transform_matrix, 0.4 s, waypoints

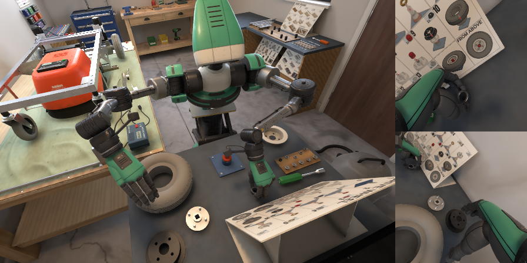R 629 -360 198, 0 0 -100, 79 61 0, 96, tips 15 -12 123, 21 106 124, 4 106 125, -13 107 122, -28 104 102. L 630 25 18, 0 -1 -100, -99 -16 0, 22, tips 15 -28 124, 24 -66 125, 6 -66 125, -10 -40 63, -21 -39 57. Base. Camera 959 -212 690, -72 8 -69, 17 98 -7
right matrix: -0.607 0.794 0.000 0.629 0.794 0.607 0.004 -0.360 0.003 0.002 -1.000 0.198; gripper: 0.096; thumb: 0.015 -0.012 0.123; index: 0.021 0.106 0.124; middle: 0.004 0.106 0.125; ring: -0.013 0.107 0.122; little: -0.028 0.104 0.102
left matrix: 0.165 -0.986 0.003 0.630 -0.986 -0.165 -0.011 0.025 0.012 -0.001 -1.000 0.018; gripper: 0.022; thumb: 0.015 -0.028 0.124; index: 0.024 -0.066 0.125; middle: 0.006 -0.066 0.125; ring: -0.010 -0.040 0.063; little: -0.021 -0.039 0.057
base: 0.000 0.000 0.000

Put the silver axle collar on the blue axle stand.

right matrix: -0.607 0.794 0.000 0.630 0.794 0.607 0.004 -0.360 0.003 0.002 -1.000 0.198
left matrix: 0.165 -0.986 0.003 0.630 -0.986 -0.165 -0.011 0.025 0.012 -0.001 -1.000 0.022; gripper: 0.007; thumb: 0.016 -0.041 0.121; index: 0.023 -0.059 0.124; middle: 0.006 -0.059 0.123; ring: -0.010 -0.040 0.059; little: -0.021 -0.040 0.053
